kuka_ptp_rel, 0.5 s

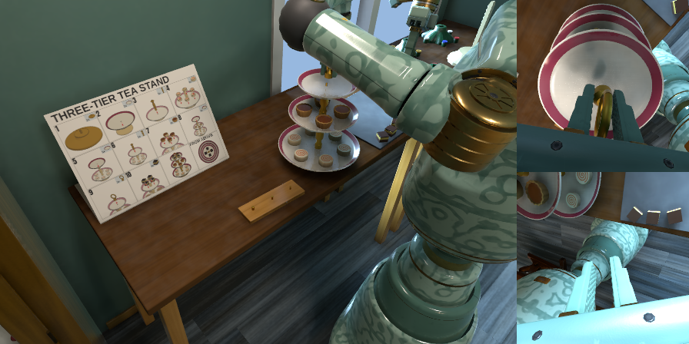R joints 104 84 -93 127 144 -96 62, 328 -288 294, -8 41 -91, 15 -89 -42, 18. L joints 107 -1 -98 77 136 -103 34, 449 -67 291, -1 0 -100, -97 -25 1, 21. Torso joints 375. Base. Camera 4 751 752, 48 -57 -67, -76 -65 0

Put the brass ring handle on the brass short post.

L: PTP_REL {A1 -0.20, A2 1.21, A3 -0.15, A4 1.65, A5 -0.55, A6 0.43, A7 0.22}
L: GRIP(0.0)
